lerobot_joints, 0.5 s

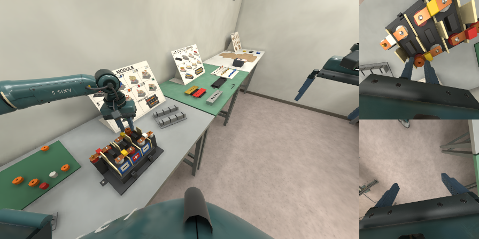R joints 122 63 -102 89 -76 107 -108, 451 -387 297, -1 -1 -100, 71 70 -1, 110. L joints 100 57 -102 105 -85 85 -117, 449 267 133, 0 -1 -100, -27 96 -1, 28. Torso joints 411. Base. Camera 113 8 497, 75 8 -66, 10 -99 0
{"right_j1.pos": 121.7, "right_j2.pos": 62.9, "right_j3.pos": -102.3, "right_j4.pos": 88.9, "right_j5.pos": -76.1, "right_j6.pos": 106.8, "right_j7.pos": -108.0, "right_grip.pos": 100, "left_j1.pos": 99.9, "left_j2.pos": 56.8, "left_j3.pos": -101.8, "left_j4.pos": 105.4, "left_j5.pos": -85.3, "left_j6.pos": 84.8, "left_j7.pos": -116.6, "left_grip.pos": 25, "t1.pos": 411.3, "forward.pos": 0.0, "left.pos": 0.0, "turn_left.pos": 0.0}

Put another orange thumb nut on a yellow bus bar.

{"right_j1.pos": 121.8, "right_j2.pos": 63.0, "right_j3.pos": -102.3, "right_j4.pos": 89.0, "right_j5.pos": -76.0, "right_j6.pos": 106.8, "right_j7.pos": -108.0, "right_grip.pos": 100, "left_j1.pos": 101.7, "left_j2.pos": 58.7, "left_j3.pos": -100.8, "left_j4.pos": 105.5, "left_j5.pos": -84.0, "left_j6.pos": 87.2, "left_j7.pos": -114.4, "left_grip.pos": 28, "t1.pos": 411.3, "forward.pos": 0.1, "left.pos": 0.0, "turn_left.pos": 0.0}
